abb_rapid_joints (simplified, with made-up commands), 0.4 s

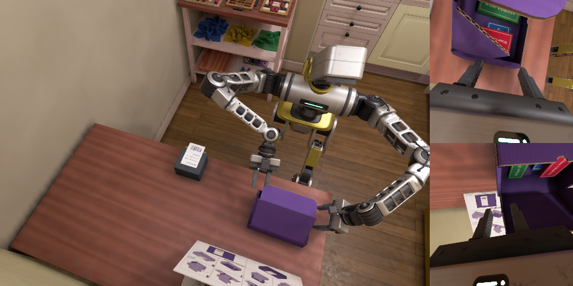R joints 124 38 -119 125 -127 63 -92, 499 -111 1016, 77 9 -63, -18 98 -8, 36. L joints 105 41 -108 79 -49 67 -62, 527 138 967, 0 -55 -84, -100 -1 0, 70. Torso joints 356. Base. Camera 951 -96 2059, -47 -21 -86, -36 93 -3
T_ROB_R: MoveAbsJ [123.7,38.2,-119.1,125.4,-127.5,62.8,-91.9], v10, fine, tool0;
T_ROB_R: g_MoveTo 36.0;
T_ROB_L: MoveAbsJ [104.9,40.9,-107.8,78.8,-48.6,66.5,-61.5], v10, fine, tool0;
T_ROB_L: g_MoveTo 70.3;
Set_torso [356.3];
Set_base [0.0,0.0,0.0];

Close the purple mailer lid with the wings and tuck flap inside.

T_ROB_R: MoveAbsJ [123.7,39.8,-119.8,125.9,-130.1,62.3,-92.5], v30, fine, tool0;
T_ROB_L: MoveAbsJ [105.1,41.0,-107.7,78.9,-48.6,66.8,-61.3], v10, fine, tool0;
Set_base [-0.1,0.0,0.0];
